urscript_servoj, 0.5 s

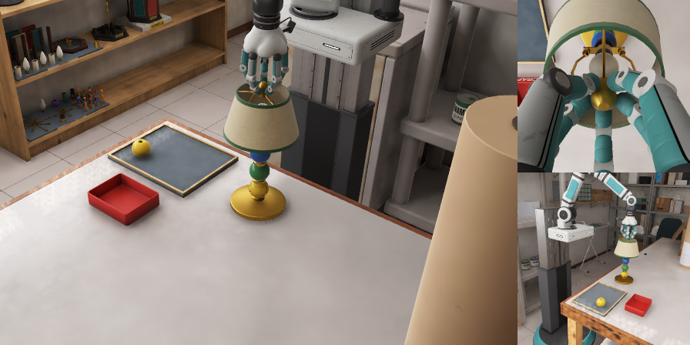R joints -19 15 112 0 54 -17, 512 153 353, 0 0 -100, 81 58 0, 23, tips 0 -19 148, 18 -6 148, 12 16 148, -12 16 148, -18 -6 148. Torso joints 897. Base. Camera 1581 910 1005, -67 -48 -57, -60 80 4
servoj([-0.3251, 0.2551, 1.9495, -0.0019, 0.9378, -0.2977])
rq_move(218)
set_thumb([0.000, -0.019, 0.148])
set_index([0.018, -0.006, 0.148])
set_middle([0.012, 0.016, 0.148])
set_ring([-0.012, 0.016, 0.148])
set_little([-0.018, -0.006, 0.148])
set_torso([0.897])
set_base([0.000, 0.000, 0.0000])

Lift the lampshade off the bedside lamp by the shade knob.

servoj([-0.3258, 0.2290, 1.9359, -0.0020, 0.9781, -0.2970])
rq_move(211)
set_thumb([0.000, 0.014, 0.122])
set_index([-0.024, 0.007, 0.108])
set_middle([-0.015, -0.021, 0.107])
set_ring([0.016, -0.021, 0.107])
set_little([0.023, 0.008, 0.109])
